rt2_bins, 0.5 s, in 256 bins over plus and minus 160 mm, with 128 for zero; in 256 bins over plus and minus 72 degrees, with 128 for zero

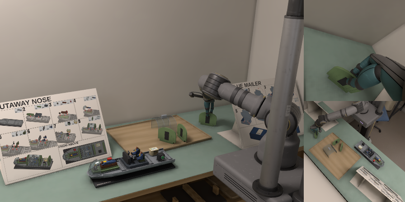R 625 -114 61, 0 0 -100, 59 -81 0, 2, tips 12 30 104, 18 43 106, 4 45 105. Base. Camera -670 864 710, 84 -42 -34, -44 -90 2

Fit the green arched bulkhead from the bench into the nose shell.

0 128 128 140 128 128 128 255 129 134 125 128 123 126 128 125 126 128 128 128
